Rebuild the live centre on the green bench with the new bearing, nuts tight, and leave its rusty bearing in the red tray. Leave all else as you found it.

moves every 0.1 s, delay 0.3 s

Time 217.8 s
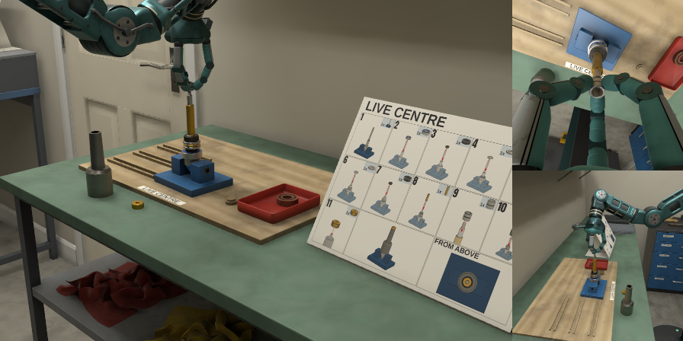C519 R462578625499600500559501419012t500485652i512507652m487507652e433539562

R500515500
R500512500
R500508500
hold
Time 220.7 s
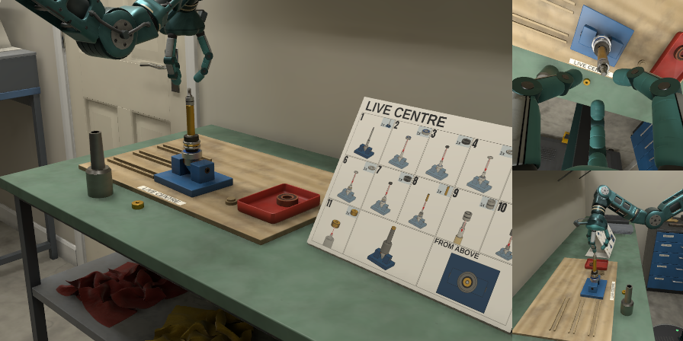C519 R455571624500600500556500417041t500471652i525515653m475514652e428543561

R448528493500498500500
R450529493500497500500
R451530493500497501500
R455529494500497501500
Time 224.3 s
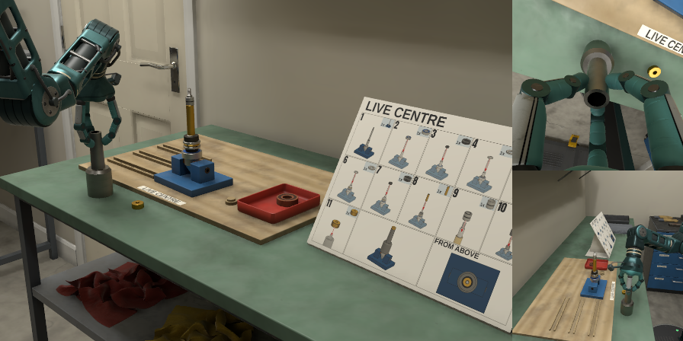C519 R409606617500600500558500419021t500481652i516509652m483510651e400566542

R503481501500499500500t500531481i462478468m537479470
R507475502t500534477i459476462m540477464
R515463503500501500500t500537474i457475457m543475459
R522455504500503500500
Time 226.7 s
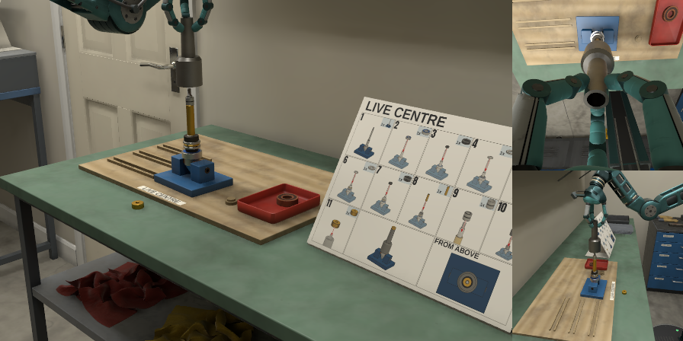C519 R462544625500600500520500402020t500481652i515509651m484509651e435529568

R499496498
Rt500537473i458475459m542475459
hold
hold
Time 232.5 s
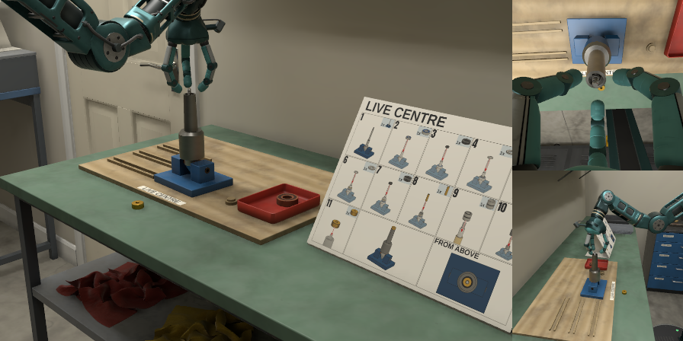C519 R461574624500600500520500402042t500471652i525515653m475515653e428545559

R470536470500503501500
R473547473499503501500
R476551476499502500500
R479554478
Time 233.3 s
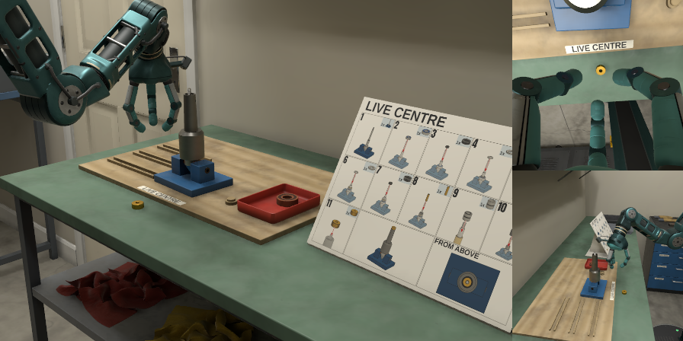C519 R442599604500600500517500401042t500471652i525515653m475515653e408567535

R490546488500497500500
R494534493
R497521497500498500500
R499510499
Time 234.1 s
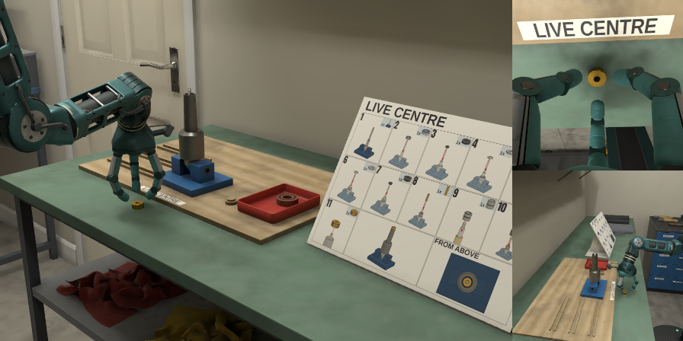C519 R434629595500600500522500402042t500471652i525515653m475515653e400572524

hold
R500500501
hold
R500500501
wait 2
R500504500t500502500i497498499m503498499
R500508500t500507498i490494496m510494496
R500511500t500502500i496497499m504498499
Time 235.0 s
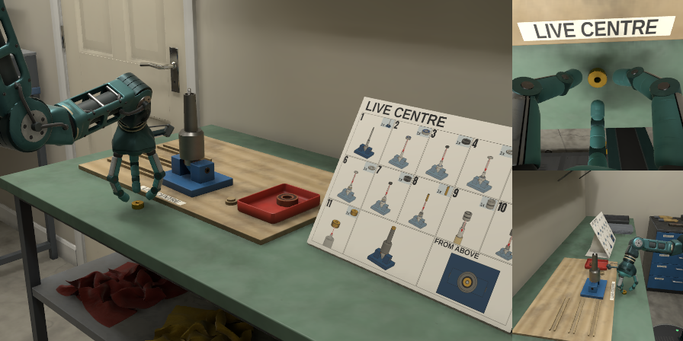C519 R434629595500600500522500402042t500471652i525515653m475515653e400571524

R500511500t500499501i502501501m498501501
R500509500t500497501
R499506500
R500503500
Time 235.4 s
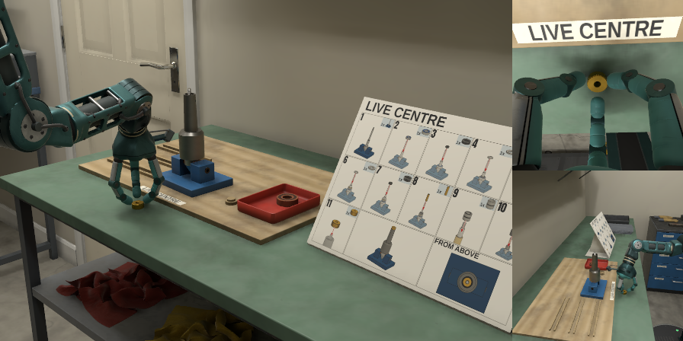C519 R434633595500600500522500402032t500474652i520512651m479512651e400571524

hold
hold
hold
Rt500505500i496498500m504498500
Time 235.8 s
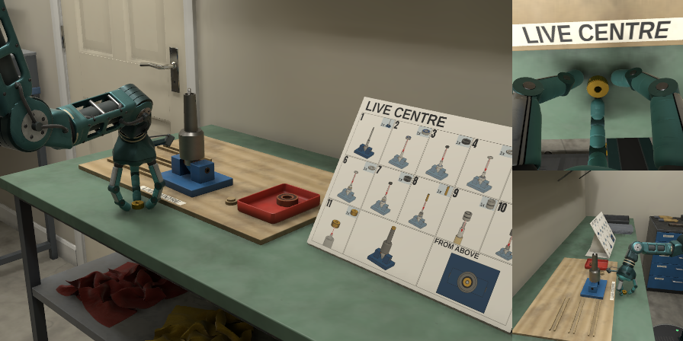C519 R434635595500600500522500402038t500472652i523514652m476514652e400571524

hold
Ri496497500m504498500
Rt500505500i496497500m504497500
Ri496497500m504498500
Rt500504500i496497500m504498500
Rt500505500i496497500m504497500
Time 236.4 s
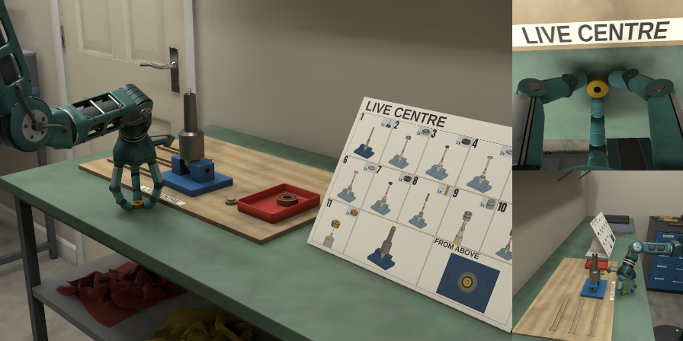C519 R434635595500600500522500402029t500477652i520511652m480512652e400571524

Rt500501499i498499499m502499499
Rt500506497i491495495m509495495
Rt500512493i484491490m516491490
Rt500516492i480488488m520488488
hold
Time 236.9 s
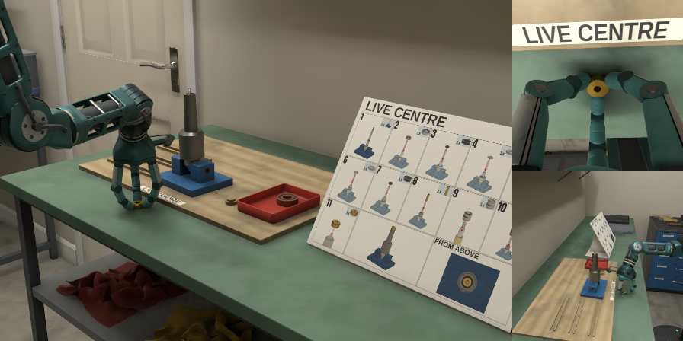C519 R434635595500600500522500402022t500481653i517510653m483510653e400571524

R499497500i481489489m519489489
R499492499
R500484500500499500500
R502477501500495500500
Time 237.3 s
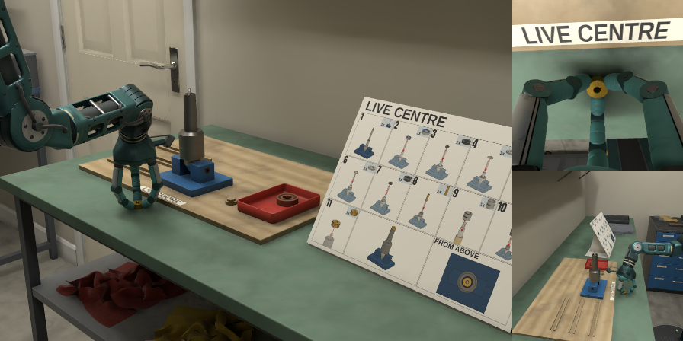C519 R434635595500600500522500402019t500482652i515509652m484509652e400571524

R504468504500491500500
R506459508500488500500
R509452512500486500500
R512449514500485501500
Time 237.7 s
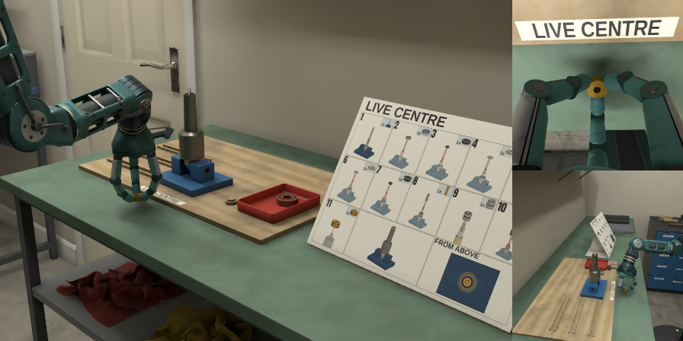C519 R434628595500600500526500404019t500482652i515509652m484509652e401571525

R514450516500485501500
R515450518499486500500
R516452519499486500500
R517452521499487500500
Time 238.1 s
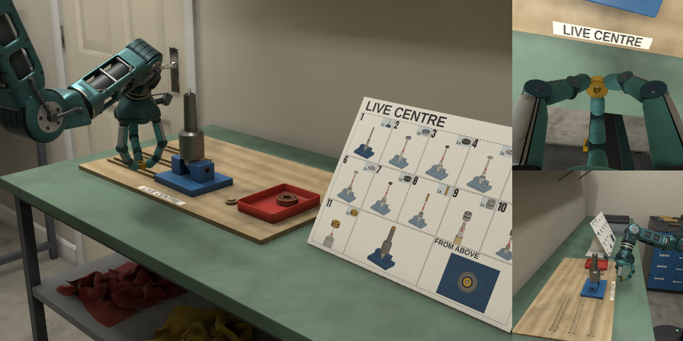C519 R438608600500600501545501411019t500482652i515509652m484509652e409567535

R518454523500488501500
R519455525500489500500
R522460527500489500500
R525466529500488500500
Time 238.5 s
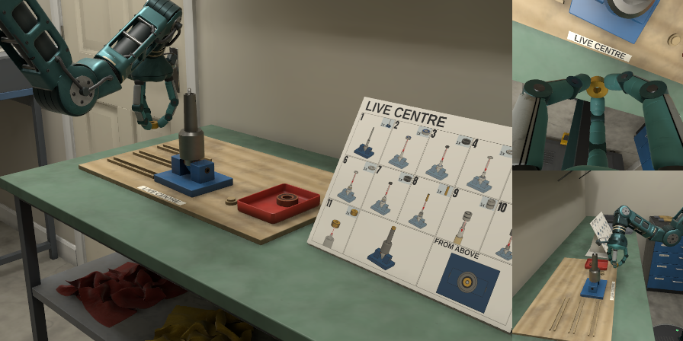C519 R445588609500600500562500421019t500482652i515509652m484509652e421557549

R527478526500486500500
R526492521500482500500
R521503513500482500500
R512507506501486500500
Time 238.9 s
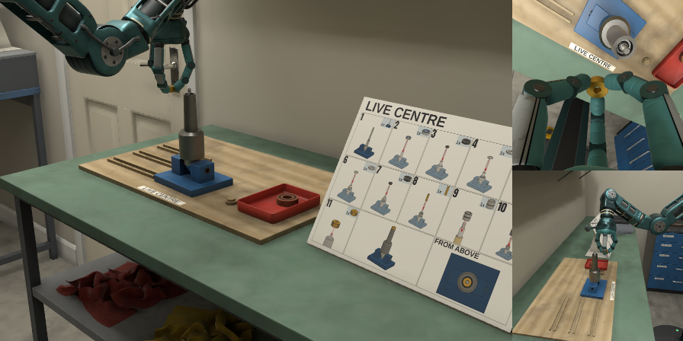C519 R454573620500600500574500433019t500482652i515509652m484509652e431540562

R505507502501491500500
hold
hold
hold
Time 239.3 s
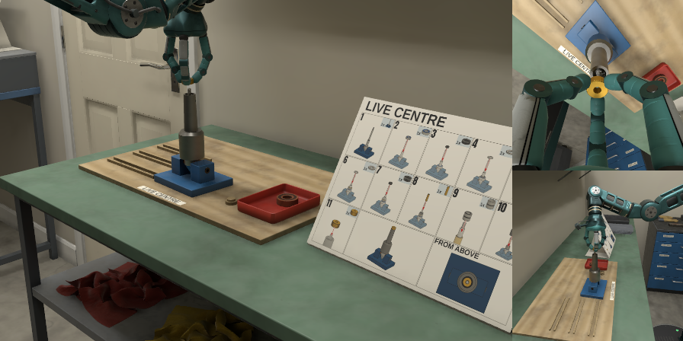C519 R462574625499600500587500451019t500482652i515509652m484509652e436530566

hold
R500502500
R500504500
R500506500
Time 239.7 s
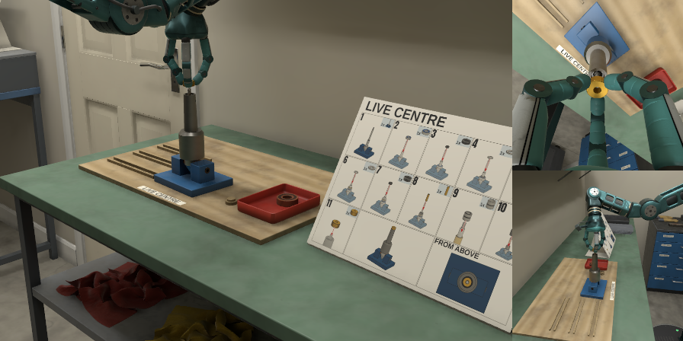C519 R462574625500600500588500453019t500482652i515509652m484509652e436530566

R500507500
R500507500
R500505500
R500503500
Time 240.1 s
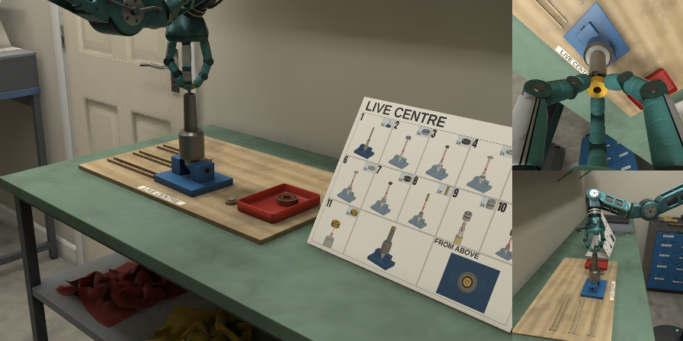C519 R462577625500600500588500453019t500482652i515509652m484509652e436530566

hold
hold
R500502499499522500500
R501502499499545500500
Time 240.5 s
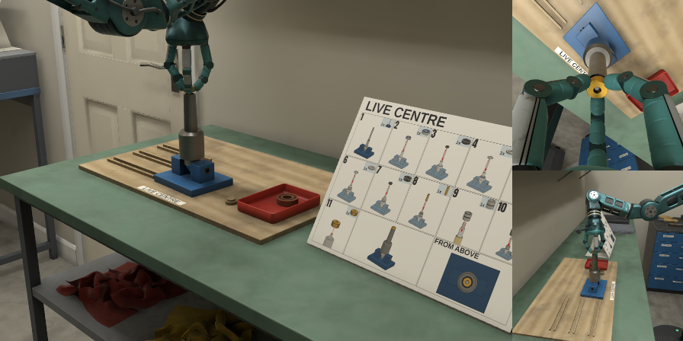C519 R462577625500600500588500452019t500482652i515509652m484509652e436530566

R500502499500557500500
R500502499500557500500
R500502499500557500500i482489489m518488490
R500501499501554500500i482489489m518488490
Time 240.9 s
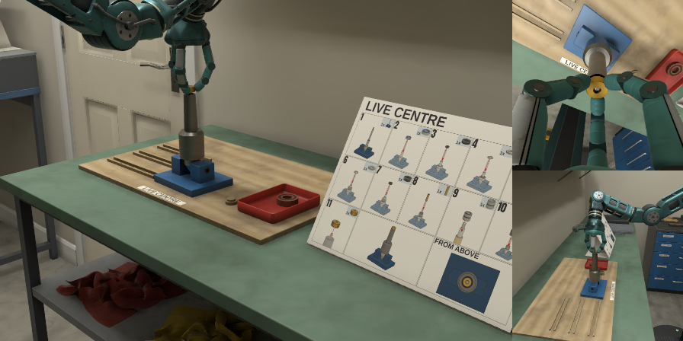C519 R462578625500600500554500416019t500482652i515509652m484509652e432540562

R500501499501535500500i482489489m518488489
R500501499500515499500i482489489m518488489
Ri482489489m518488489
Ri482489489m518488489
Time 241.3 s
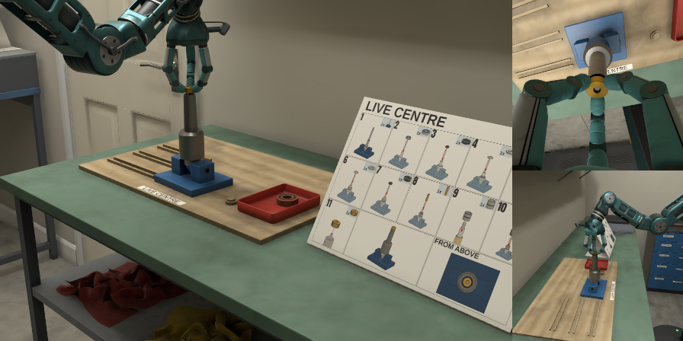C519 R462578625499600501489501401019t500482652i515509652m484509652e425547558

Rt500511495i486491493m514491493
Rt500504499i495497498m505497498
Rt500499500i501500500m499500500
Rt500499500
Rt500498500i501501500m499501500
Ri502501500m498501500
Rt500495500i506504500m495503500
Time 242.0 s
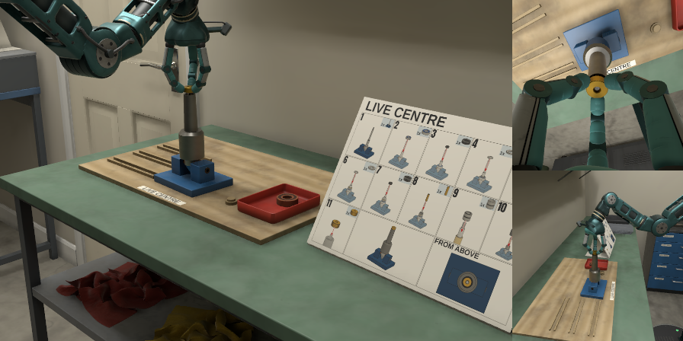C519 R462577625500600500486500401022t500480652i516509652m483510652e425548559

Rt500490500i508505500m492504500
R500500501t500492500
Rt500496500
Ri502501500
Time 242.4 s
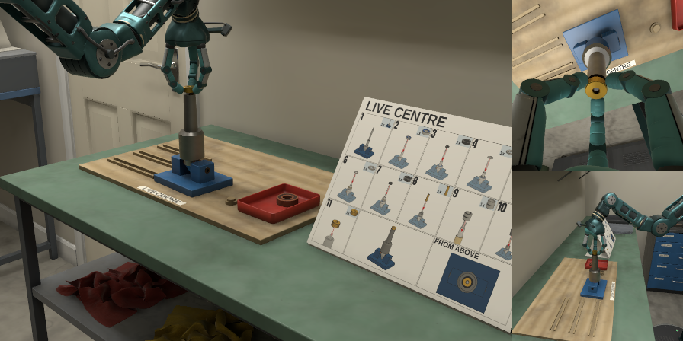C519 R462578625500600500486500401030t500476652i520511652m480512652e425548558

R500500500500498500500
R500500499501498500500
R500502498508498499500
R500504497516499499500
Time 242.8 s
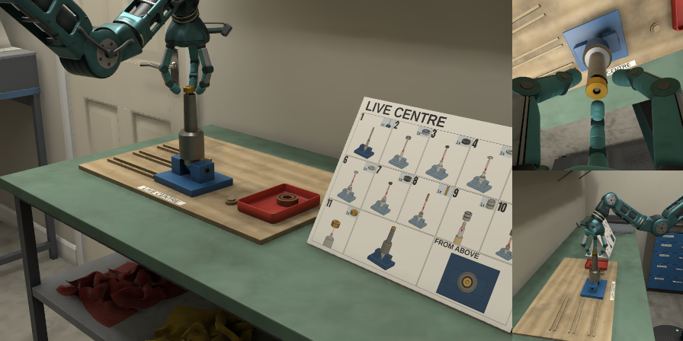C519 R462578625500600500486500401042t500470652i525514652m474515652e425548559

R499505495519500498500
R499504495520500498500
R499505495520500498500
R499506495520500497500
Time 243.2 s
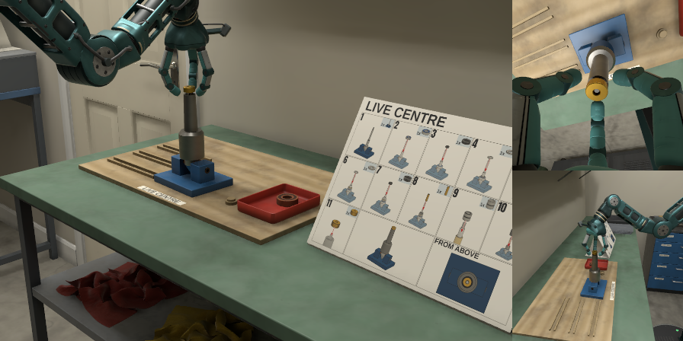C519 R462579625501599514488515402043t500470652i525515652m474515652e422555550

R499506496520500497500
R500505495519500498500
R504503491512500499500
R508502487
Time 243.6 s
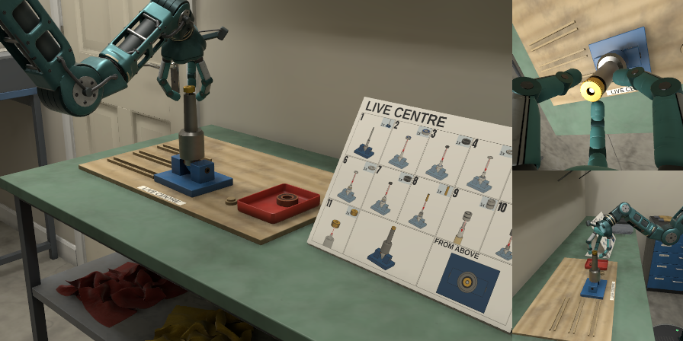C519 R462581623505591542489542410043t500470652i525515652m474515652e416564537

R508501486
R505501485t500506498
R500500484t500508498
R494500484t500510497
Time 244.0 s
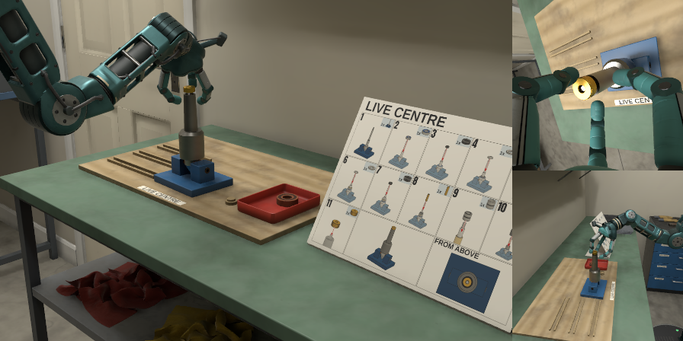C519 R463582621506584554490555417046t500465654i525515652m474515652e414567531

R487500488t500510497
R483501494t500507498
R482501502
R485502507t500501500
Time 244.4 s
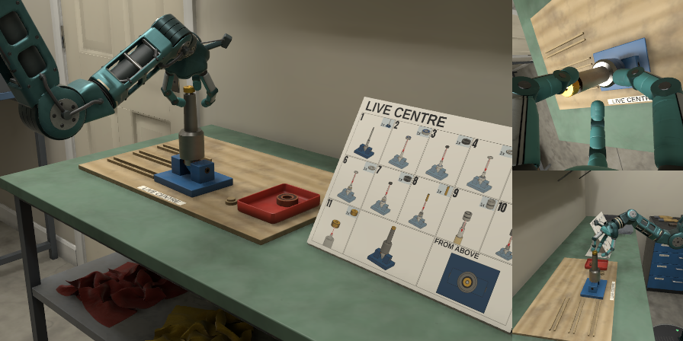C519 R465582615507584554489555417043t500469652i525515652m474515652e412568528

R491501511t500497501
R496501512t500494502
R502500513t500491503
R507500514t500489504
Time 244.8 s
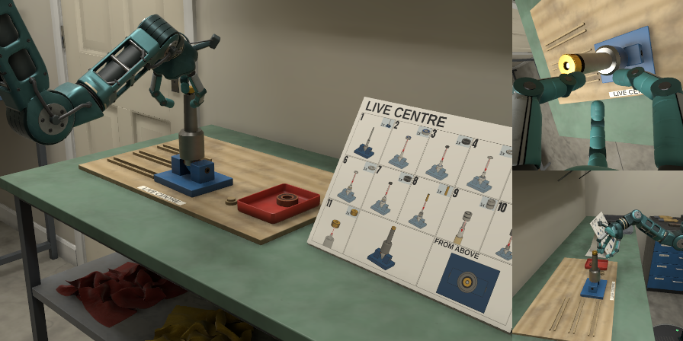C519 R458582615506584554490554417038t500477650i525515652m474515652e409569528

R513500512t500487504
R518501509t500485505
R522500503t500486504
R523500495
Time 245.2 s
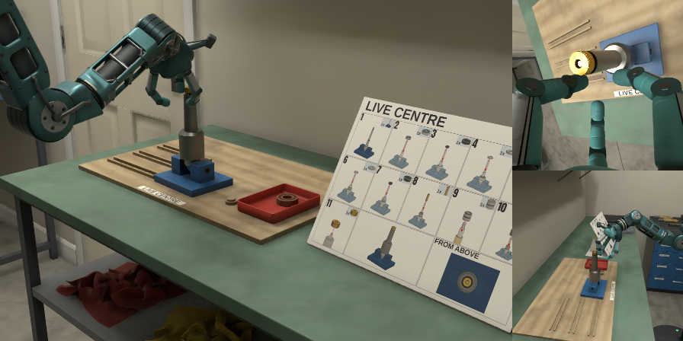C519 R456582619505584554491554417037t500478650i525515652m474515652e411568530

R514500488
R504499487t500502499
R496499488t500506498
R492500489t500508498
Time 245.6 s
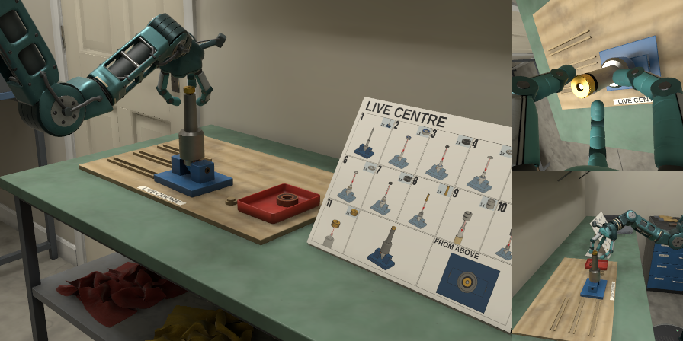C519 R465582619506584554490554417048t500462655i525515652m474515652e414567531

R488501491t500510497
R484503494t500511497
R479503500t500511497
R476503506t500510498
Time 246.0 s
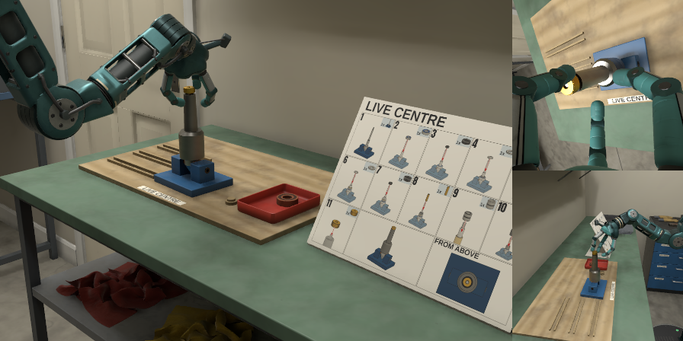C519 R465581615507584554489555417047t500463654i525515652m474515652e412568528

R484500513t500502500
R494501514t500497501
R503501513t500494502
R510501510t500494502
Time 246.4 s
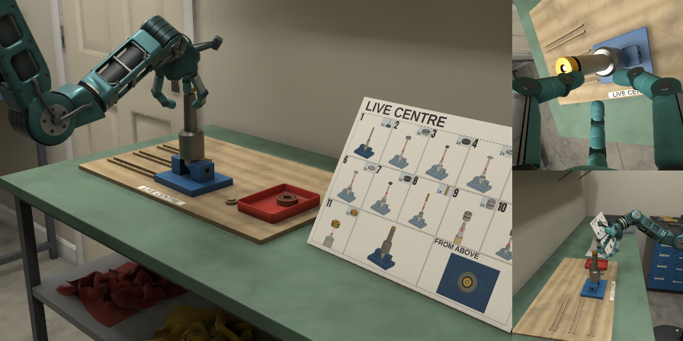C519 R458582615506584554490555417039t500476650i525515652m474515652e409569528

R514500508t500492503
R518500506t500491503
R522500501
R522501494t500498500
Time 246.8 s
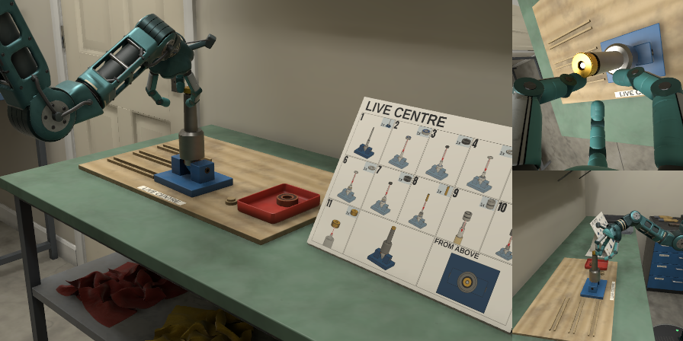C519 R457582620505584554491554416040t500474651i525515652m474515652e411568531

R516501488t500502500
R507499485t500505499
R498498485t500506499
R492500488t500506498
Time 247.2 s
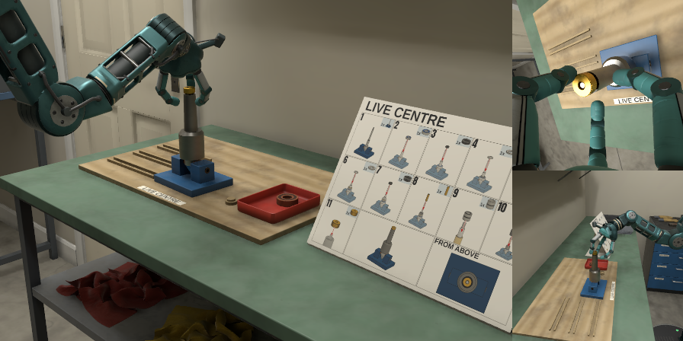C519 R464583620506584554490554416047t500463654i525515652m474515652e414567531

R487501492t500507498
R483501496
R480502502t500505499
R482501507
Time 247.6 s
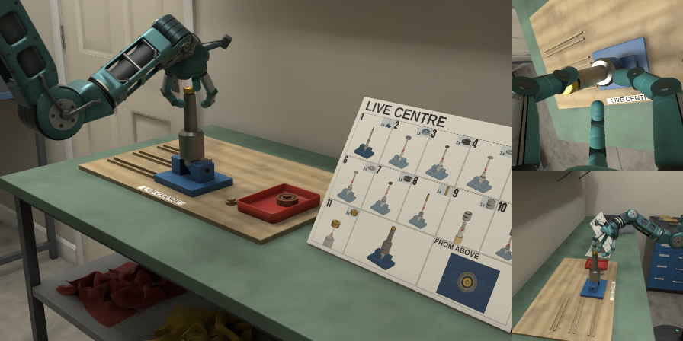C519 R465582615507584554489555417044t500468653i525515652m474515652e412568528

R489500511t500498501
R496500513t500495502
R503501514t500493502
R508501513t500492502
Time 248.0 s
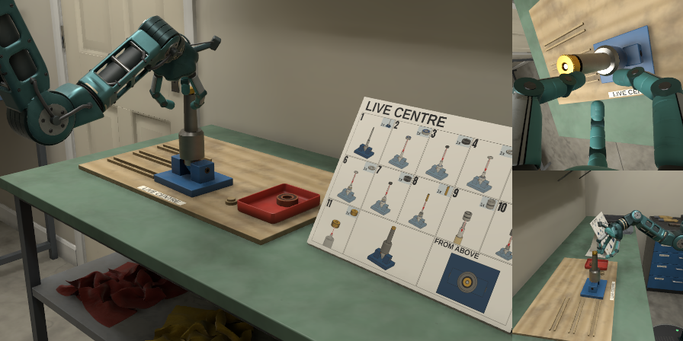C519 R458582615506584554490554417039t500476651i525515652m474515652e409569528

R514500510t500491503
R518500506t500490503
R522500500t500492502
R520500493
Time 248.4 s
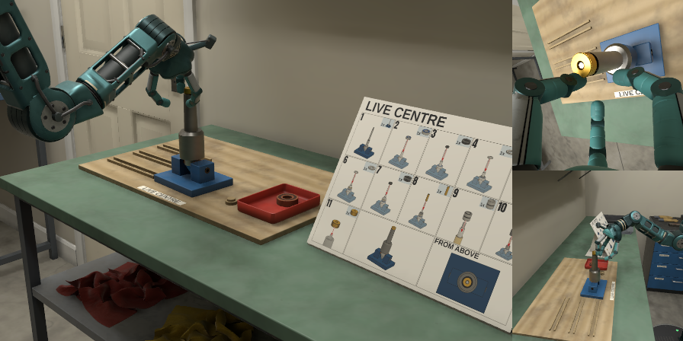C519 R456582620505584554491554416039t500475651i525515652m474515652e411568531

R514500488t500502499
R505499487t500505499
R498499487t500507499
R492500488t500508499
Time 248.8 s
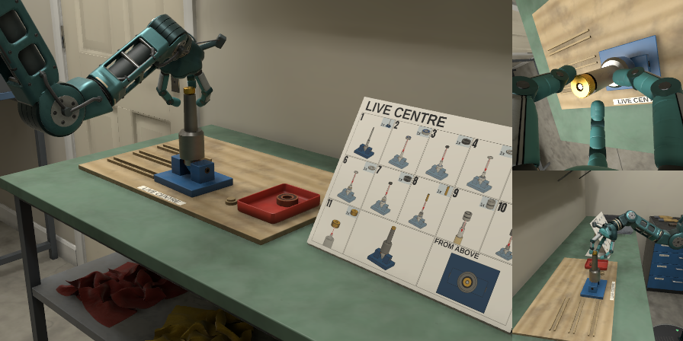C519 R464583620506584554490554416048t500463654i525515652m474515652e414567531

R488501490t500509498
R483501494t500508498
R479501501
R480502507
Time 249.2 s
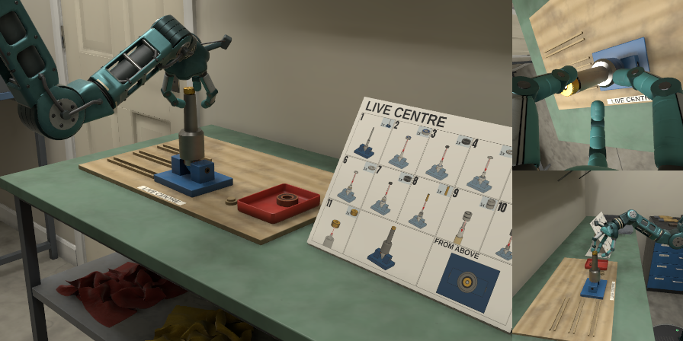C519 R465582615507584554489554417044t500467654i525515652m474515652e412568528

R488500512t500499500
R496501513t500496501
R503501513t500494501
R509501512t500493502
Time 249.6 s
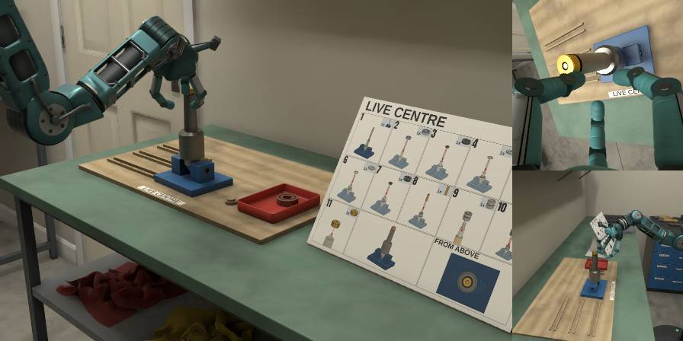C519 R458582615506584554490554417039t500476651i525515652m474515652e409569528

R514500510t500491503
R517500508t500488504
R518500505t500487504
Rt500492502
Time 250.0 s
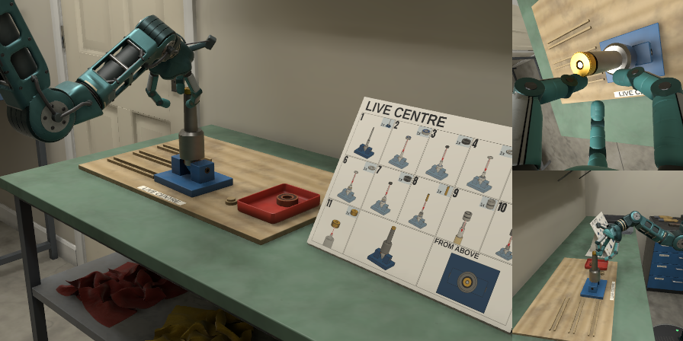C519 R457583620505584554491554416037t500478649i525515652m474515652e410568530

hold
R501499497t500501500
Rt500503499
Rt500505499
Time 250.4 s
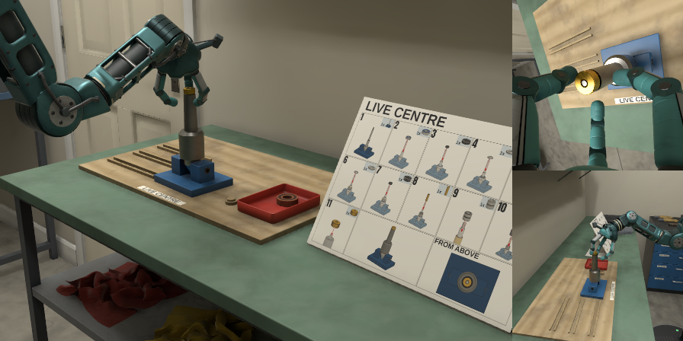C519 R462583622506584554490554416047t500464654i525515652m474515652e413567532

R501500499t500507498
R507500496t500508498
R509500492t500509498
R507500488t500510498
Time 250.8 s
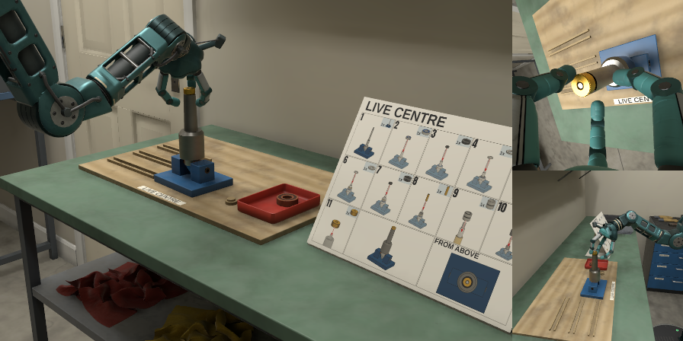C519 R461582621506584554490554417047t500463654i525515652m474515652e413567532

R503500486
R497501485t500511497
R491501487t500511497
R486500490
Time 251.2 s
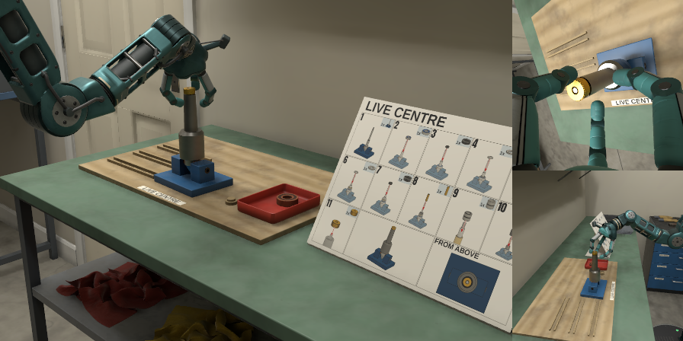C519 R465582619506584554490554417046t500465654i525515652m474515652e414567531

R483500496
R484500501t500499500
R489500506t500495501
R493501510t500494501
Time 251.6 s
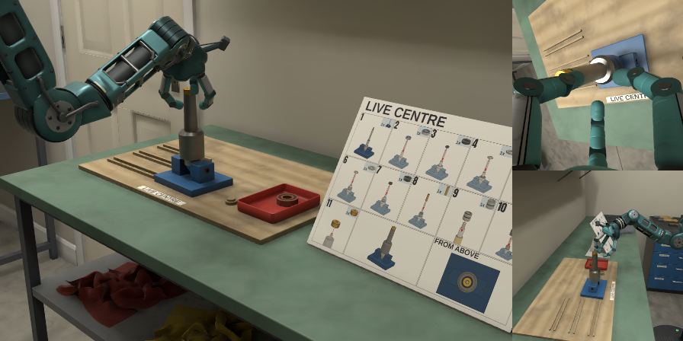C519 R462582614506584554490554417039t500476651i525515652m474515652e410569527

R497501512t500493502
R500501514t500491503
R506501515t500489504
R512501514t500488504
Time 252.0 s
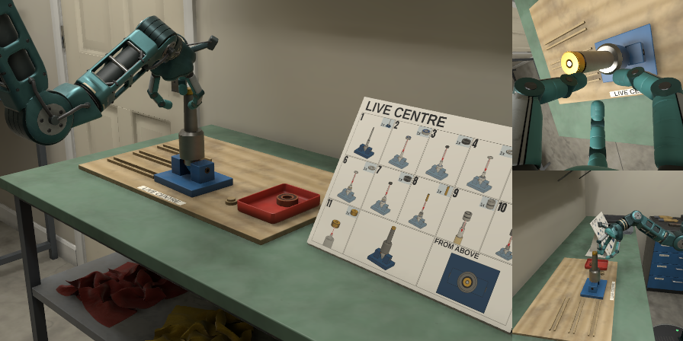C519 R457582616506584554490554417037t500478649i525515652m474515652e409569528

R517501509t500487504
R521500502t500490503
R518500494t500497501
R511500490t500501500
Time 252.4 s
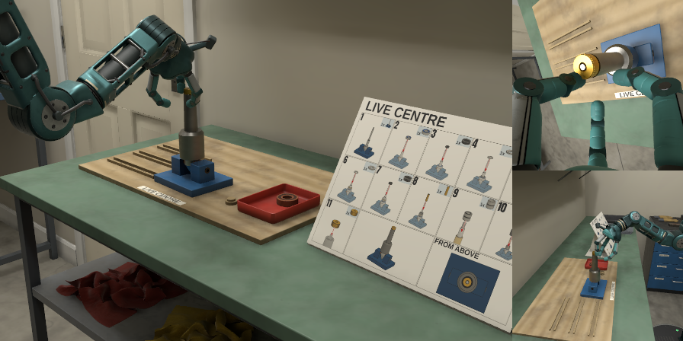C519 R458583622506584554491554416045t500466654i525515652m474515652e411568531

R508499490t500504499
R509499491t500505498
R508500499t500507498
R502500511t500505498
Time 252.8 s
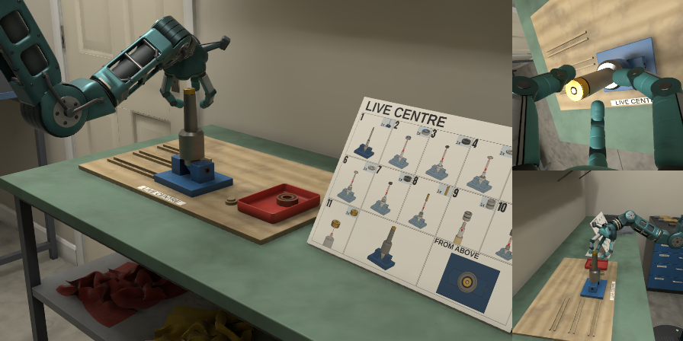C519 R465583619506584554490554417048t500462655i525515652m474515652e414567531

R493500517t500503499
R485500515t500502500
R484499509
R490499504
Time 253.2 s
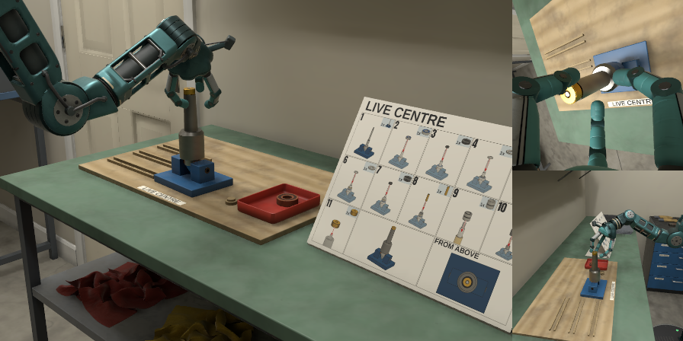C519 R466583620506584554490554417043t500469652i525515652m474515652e415566533

hold
hold
hold
hold
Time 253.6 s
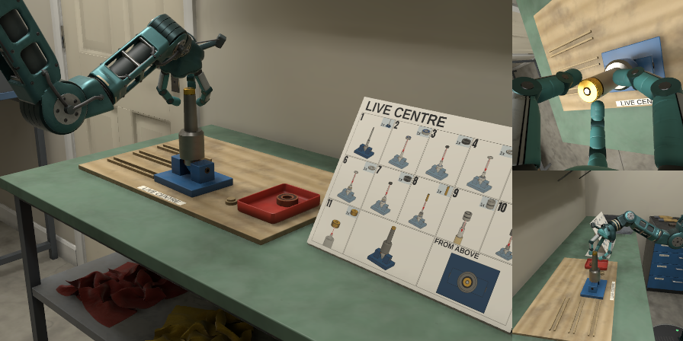C519 R461583624506584554490554417042t500470653i525515652m474515652e413566533

R503500494
R506500487
R508500485
R506500485
